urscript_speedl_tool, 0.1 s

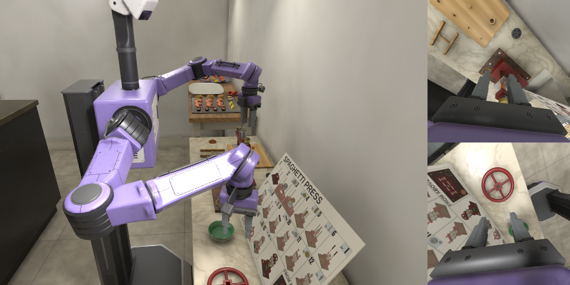R 69 514 563, -1 100 1, -98 -1 21, 49. L 152 395 1089, 0 100 0, 59 0 -81, 38. Base. Camera 673, 1 41 91, 100 -1 0

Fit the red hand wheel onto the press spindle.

speedl(in_tool([0.106, 0.037, 0.198, 0.05, 0.07, -0.54]), a=5) # right
rq_move(135) # right
speedl(in_tool([0.158, -0.075, 0.121, 0.01, 0.00, -1.12]), a=5) # left
rq_move(151) # left
set_base([0.000, 0.000, 0.00])
